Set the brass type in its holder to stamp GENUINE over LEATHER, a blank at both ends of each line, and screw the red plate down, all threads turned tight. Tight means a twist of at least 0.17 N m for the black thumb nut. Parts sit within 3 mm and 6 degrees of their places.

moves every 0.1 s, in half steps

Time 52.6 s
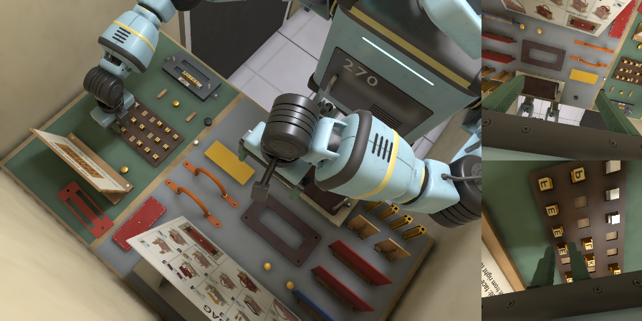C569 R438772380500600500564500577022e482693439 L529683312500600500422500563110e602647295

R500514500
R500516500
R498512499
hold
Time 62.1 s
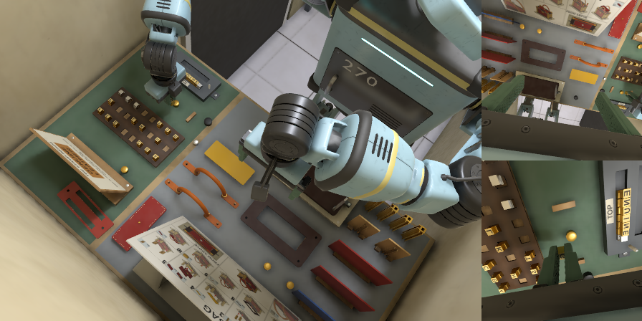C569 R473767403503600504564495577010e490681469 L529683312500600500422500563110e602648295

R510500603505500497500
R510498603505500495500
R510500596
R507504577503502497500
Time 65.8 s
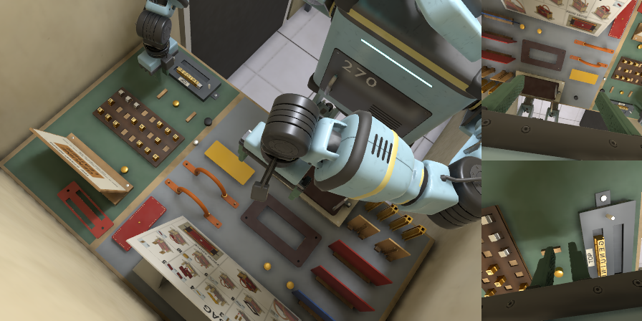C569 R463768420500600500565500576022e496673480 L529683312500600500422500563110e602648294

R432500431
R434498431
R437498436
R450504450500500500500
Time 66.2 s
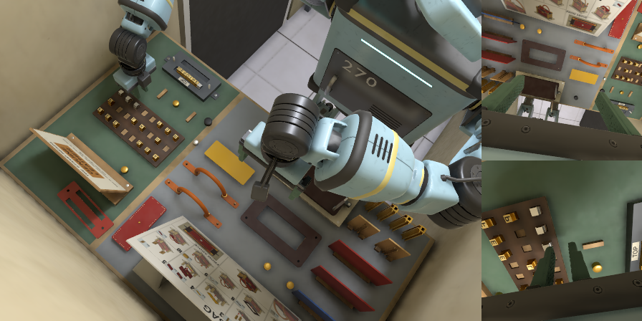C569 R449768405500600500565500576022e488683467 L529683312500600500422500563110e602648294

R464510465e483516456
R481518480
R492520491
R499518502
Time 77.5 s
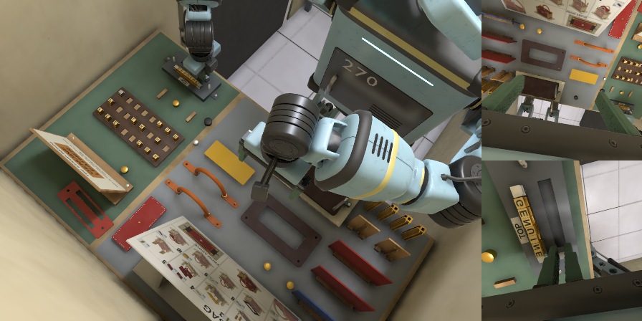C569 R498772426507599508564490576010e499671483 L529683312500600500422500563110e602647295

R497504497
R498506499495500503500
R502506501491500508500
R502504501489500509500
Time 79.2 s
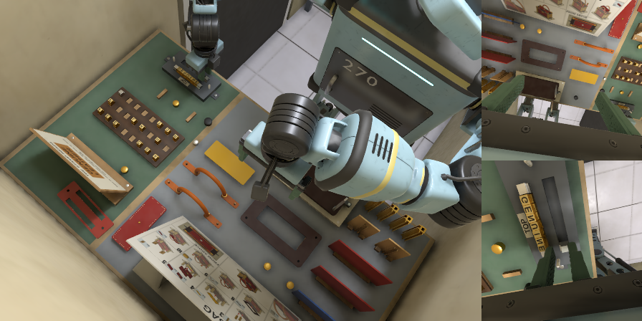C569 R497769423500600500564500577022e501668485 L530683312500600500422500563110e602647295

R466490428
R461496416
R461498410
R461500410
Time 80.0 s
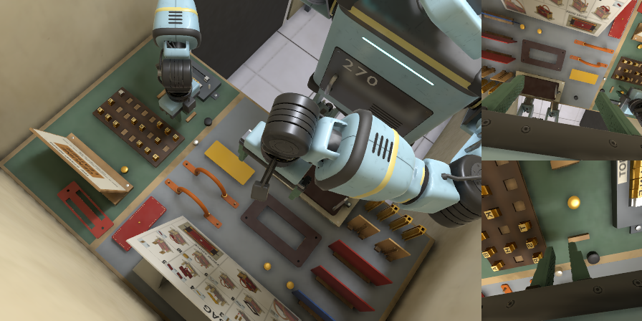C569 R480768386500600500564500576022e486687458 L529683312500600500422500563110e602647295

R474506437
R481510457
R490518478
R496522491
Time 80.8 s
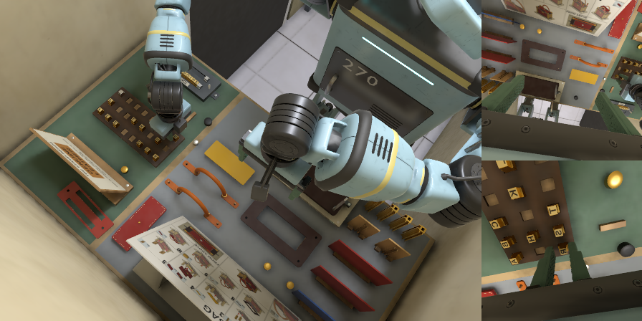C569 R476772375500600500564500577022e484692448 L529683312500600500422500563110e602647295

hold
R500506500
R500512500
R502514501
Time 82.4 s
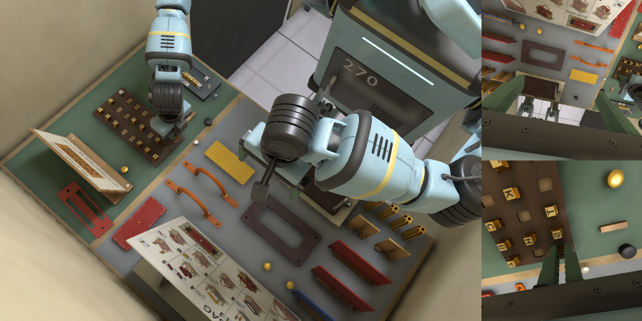C569 R476773375500600500565500576010e484693448 L529683312500600500422500563110e602647295

R508460523501500498500
R518470547503500497500
R529486575505500497500
R534498593505500497500
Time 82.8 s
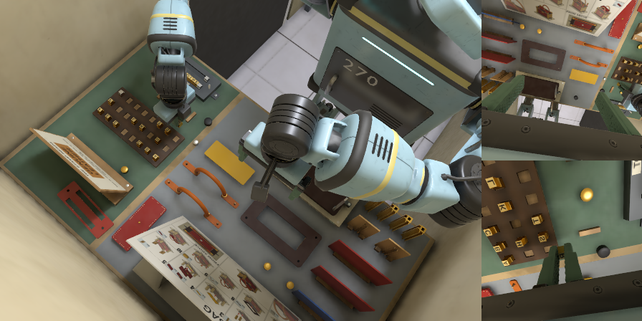C569 R480767386501600502565498576010e486687458 L529683312500600501422500563110e602647295

R537500598504500495500
R536500600504500495500
R537500598505500497500
R537500598505500497500
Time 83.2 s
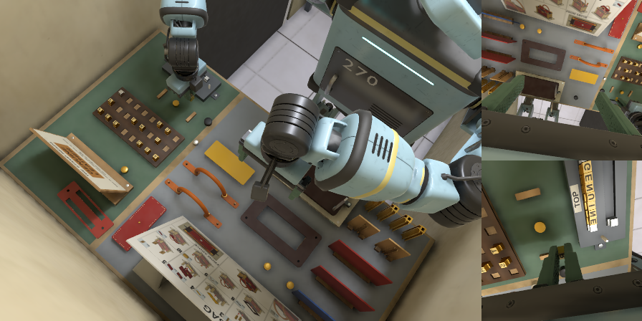C569 R488767408504600504565494576010e492678474 L529683312500600500422500563110e602647295

R535500595505500495500
R530502584505500495500
R524506563e530476534
R514512539e518490518
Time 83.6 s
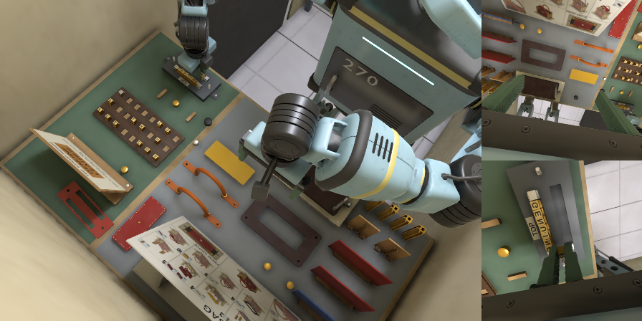C569 R495767426506600507565490576010e500669485 L530683312500600500422500563110e602647295

R505520518501500498500
R502520507
hold
hold
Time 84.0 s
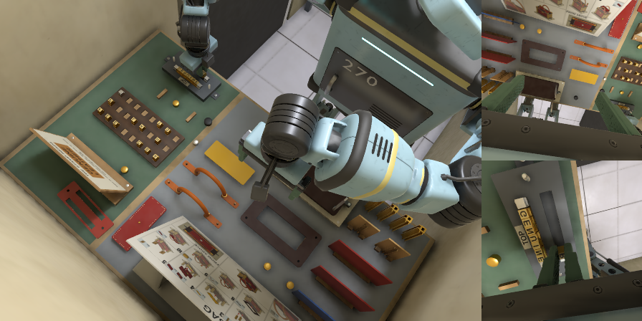C569 R495770428507599508564489576010e500669485 L529683312500600500422500563110e602647295

R501500498
hold
R501502498
R499506498
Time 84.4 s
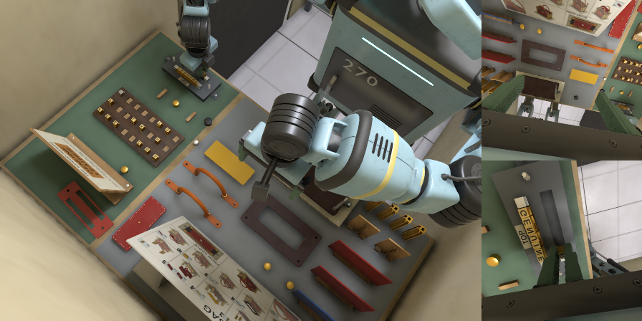C569 R496770428507599508564489576010e500669485 L529683312500600500422500563110e602647295

R499508498499498502500
R500506500
R500504500
R499504498
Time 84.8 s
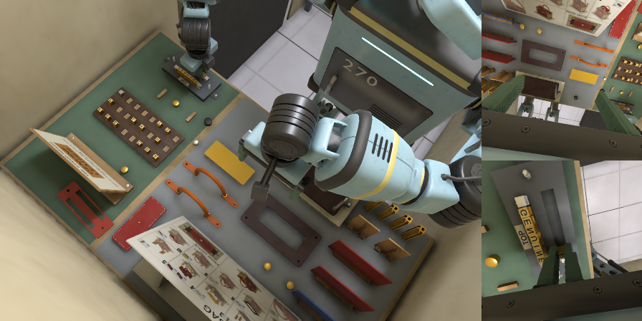C569 R495772428506600507564490576010e500670484 L529683312500600500422500563110e602647295

R499506498499500502500
R500506500495500505500
R502504501490500507500
R502502501489500509500
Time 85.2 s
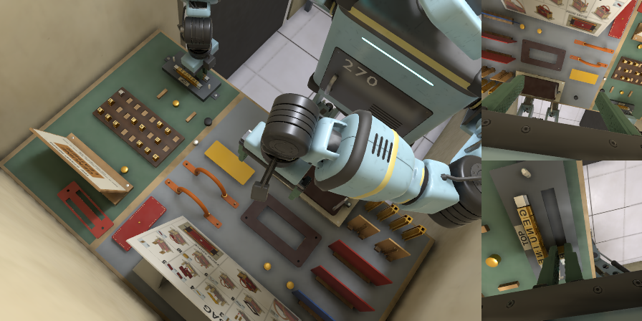C569 R496773428503600503564495577010e500669485 L529683312500600500422500563110e602647295

R502502501492500506500
R502502501497500503500
hold
hold
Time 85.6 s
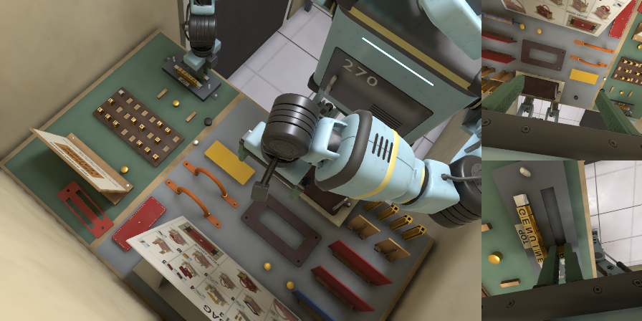C569 R496773428500600500564500577010e501668486 L529683312500600500422500563110e602647295

R500502500500500500512
hold
hold
hold
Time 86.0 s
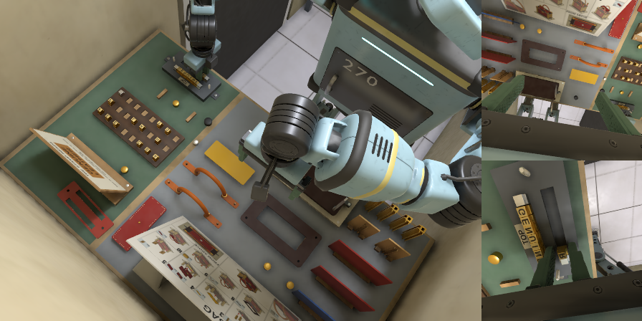C569 R496773428500600500564500577022e501668486 L529683312500600500422500563110e602647295

R500496500
R500482500
R493470496
R469474479
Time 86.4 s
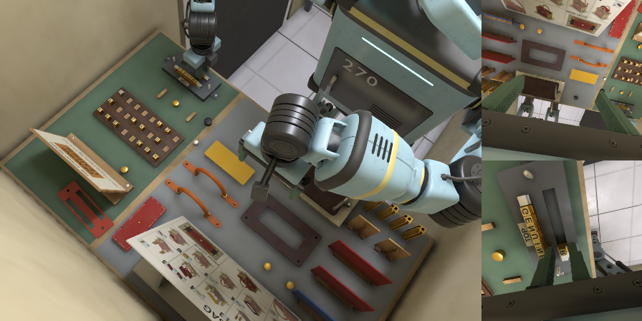C569 R495770427499600500564500577022e502666487 L529683312500600500422500563110e602647295

R443484461
R423492449
R413498442
R409498439
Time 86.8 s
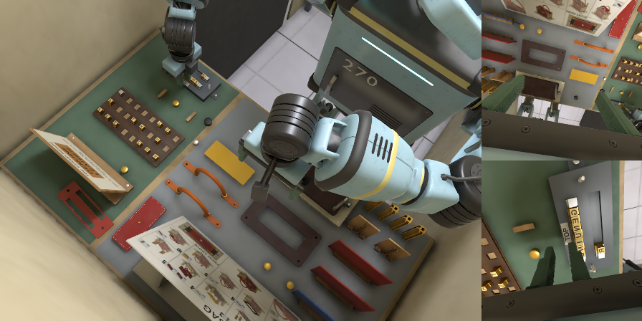C569 R479768417500600500564500577022e496673480 L529683312500600500422500563110e602647295

R409498439
R409498439
R409500439
R409500439498500499500e468530431
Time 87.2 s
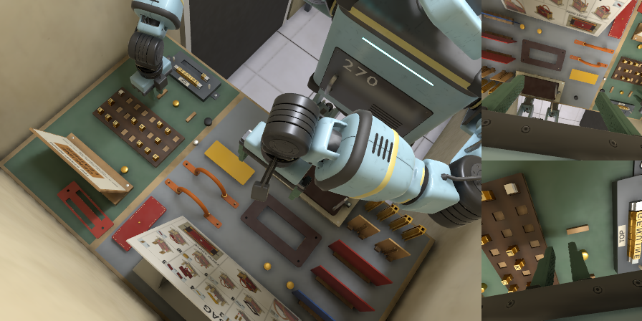C569 R459768403500600500564500577022e489682467 L529683312500600500422500563110e602647295

R409500441e470528423
R409498441
R415500442
R430504453
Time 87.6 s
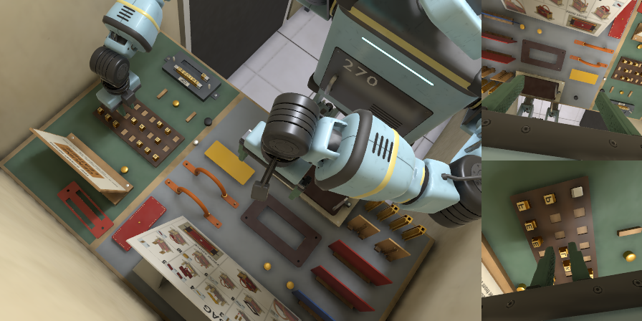C569 R439768390501600500564500577022e483689449 L529683312500600500422500563110e602647295

R449510467
R469518483
R487524494
R498518501
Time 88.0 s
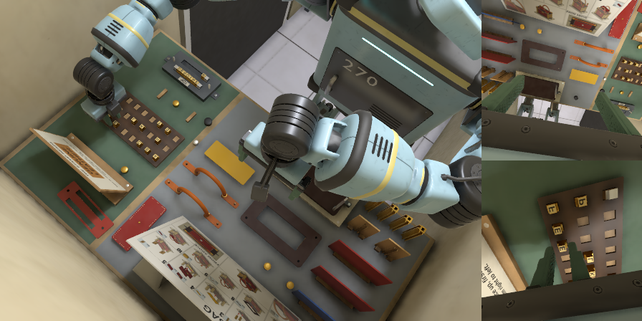C569 R432771385500600500564500577022e482692439 L529683312500600500422500563110e602647295

hold
R500500500
hold
hold
R500506500
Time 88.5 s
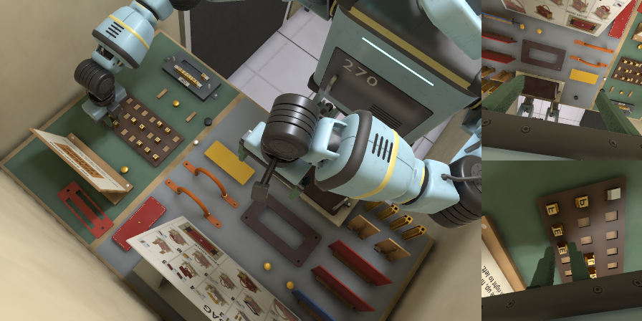C569 R432772385500600500564500577022e482693439 L529683312500600500422500563110e602647295

R500514500
R500516500
R500514500
R500508500
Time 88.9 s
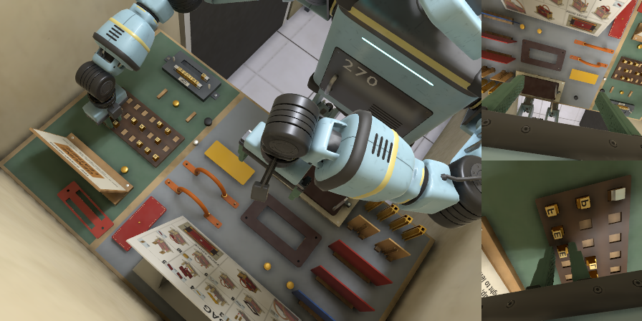C569 R432775385500600500564500577022e482694438 L529683312500600500422500563110e602647295

hold
hold
R500500500500500500478
hold
hold
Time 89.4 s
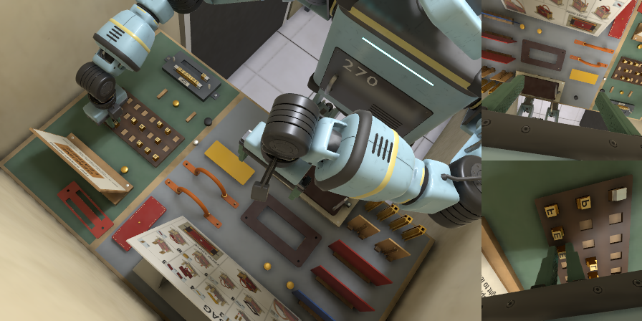C569 R432775385500600500564500577010e482694438 L529683312500600500422500563110e602647295

hold
R500492500
R500478500
R505464505
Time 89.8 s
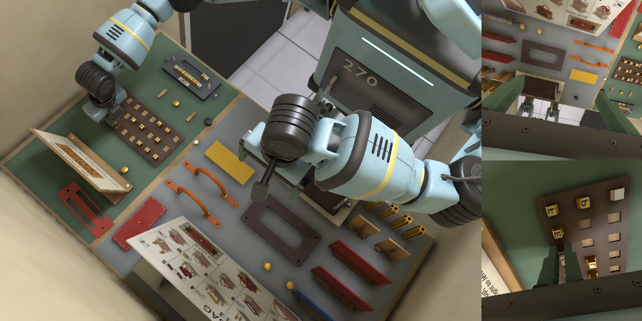C569 R432773385500600500564500577010e482693438 L529683312500600500422500563110e602647295

R517460513
R536468527502500499500
R560484544
R576496555503500497500e515470579
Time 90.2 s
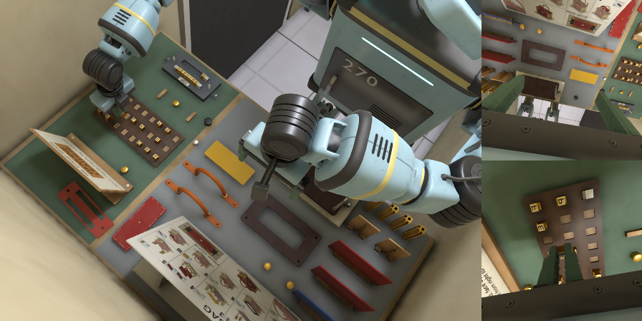C569 R440767391500600501564499577010e483689450 L529683312500600501422500563110e602647295

R581500560
R582500561503500497500
R582500561504500495500
R581502558504502495500
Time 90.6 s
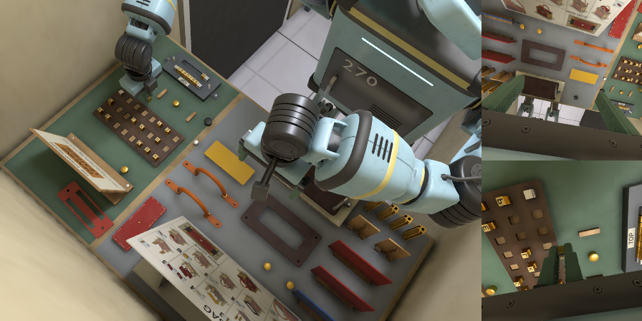C569 R458766404502600503564496577010e488682466 L529683312500600500422500563110e602647295

R583502559503502497500
R582500561505500497500
R582500561
R581500560503500497500
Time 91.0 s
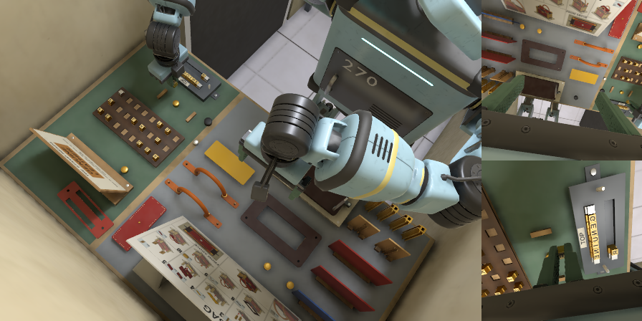C569 R476766418504600506564493576010e495674479 L529683312500600500422500563110e602647295

R579500558504500495500
R567502550504500495500
R550506537
R533514524
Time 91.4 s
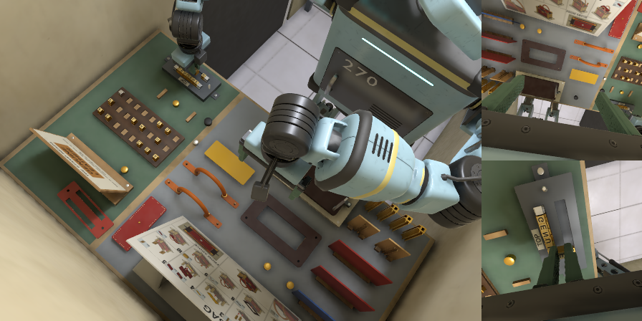C569 R491767429506600507564490576010e501667485 L530683312500600500422500563110e602647295

R516522511
R505520504
R500510500
hold
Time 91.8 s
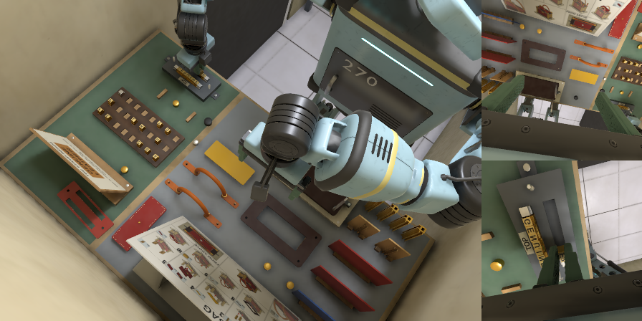C569 R493770430507599507564490576010e501667485 L529683312500600500422500563110e602647295

hold
R501504498
R501508498
R501508498
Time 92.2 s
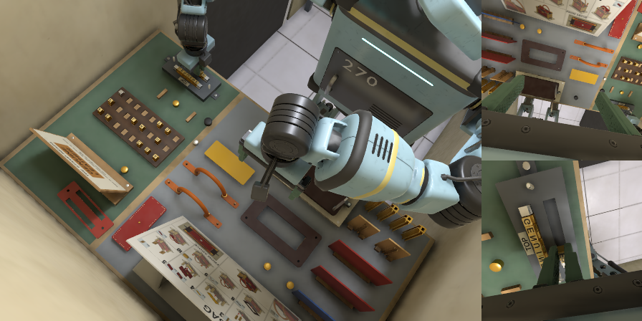C569 R493771430507600507564490576010e500668485 L529683312500600500422500563110e602647295

R499506498
R499506498
R499504498
R499504498497500503500
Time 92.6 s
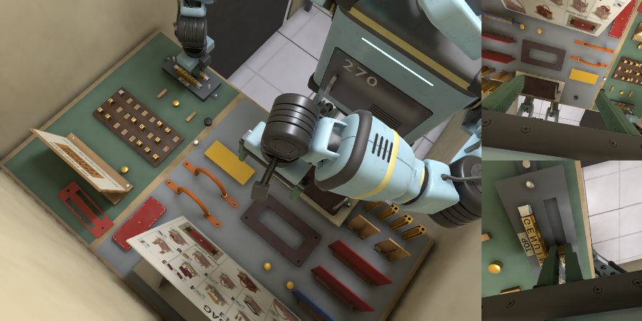C569 R493773429507600508564490576010e500669484 L529683312500600500422500563110e602647295

R500506500491500508500
R500504500489500509500e513496512
R502502501491500508500
R502502501495500505500
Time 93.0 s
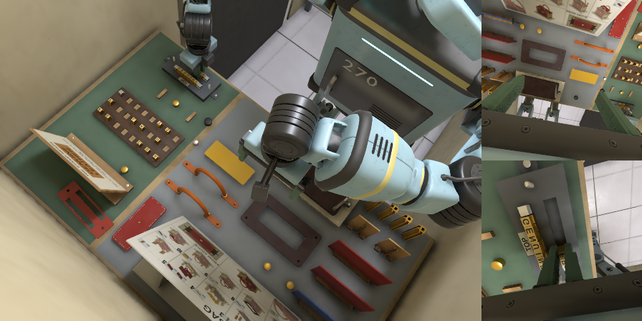C569 R493773429500600501564499576010e502668486 L530683312500600500422500563110e602648295

hold
R500502500
R500502500500500500500
R500502500500500500512
hold
